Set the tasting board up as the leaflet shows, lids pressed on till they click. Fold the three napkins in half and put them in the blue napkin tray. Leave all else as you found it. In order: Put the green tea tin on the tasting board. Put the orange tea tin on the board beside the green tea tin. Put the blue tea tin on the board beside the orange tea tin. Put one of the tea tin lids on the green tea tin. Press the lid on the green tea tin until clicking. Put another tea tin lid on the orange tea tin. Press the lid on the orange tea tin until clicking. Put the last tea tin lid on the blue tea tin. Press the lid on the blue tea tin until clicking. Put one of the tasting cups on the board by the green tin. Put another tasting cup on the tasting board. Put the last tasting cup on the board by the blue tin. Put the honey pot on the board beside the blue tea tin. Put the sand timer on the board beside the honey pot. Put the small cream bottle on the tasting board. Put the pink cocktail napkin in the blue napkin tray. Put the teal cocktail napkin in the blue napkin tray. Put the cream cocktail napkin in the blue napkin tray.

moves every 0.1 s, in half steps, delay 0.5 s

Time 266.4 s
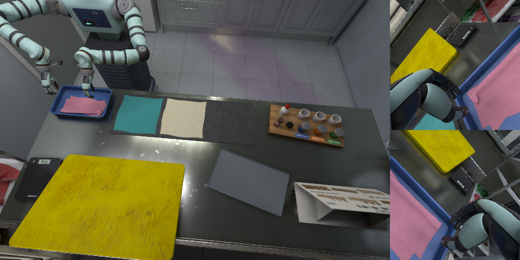C564 R311732426500600500489500401024t513521605i518558605m503557605e255667493 L363732421500600500511500599024t513479604i518443605m503442605e434706470

B500515500
B500526500
B500536500
B500546500
B500553500
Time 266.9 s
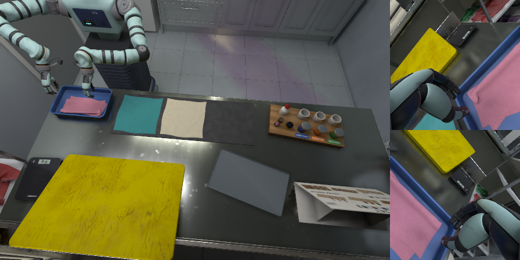C564 R311732426500600500489500401024t513521605i518558605m503557605e256667493 L364732421501600500511500599024t513479604i518443605m503442605e435706470

B500558500
B500562501
B500565501
B500566500
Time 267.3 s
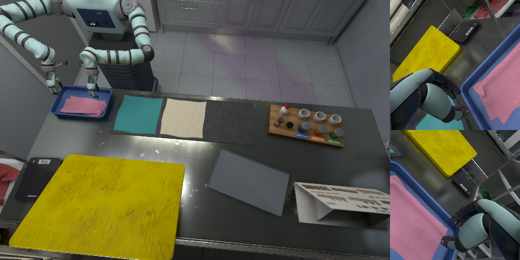C564 R324732425500600500489500401024t513521605i518558605m503557605e272667491 L376732419501600500511500599024t513479604i518443605m503442605e450706469

B500565500
B500562501
B500556501
B500550500
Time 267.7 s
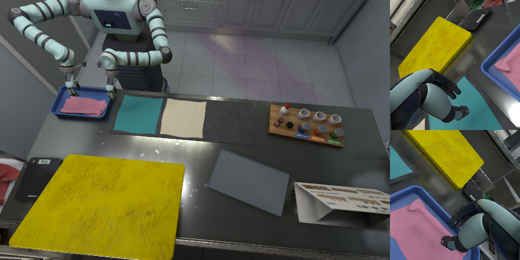C564 R350732422500600500489500401024t513521605i518558605m503557605e298667488 L403732417501600500511500599024t513479604i518443605m503442605e477706466

B500542500
B500533500
B500523500
B500512500
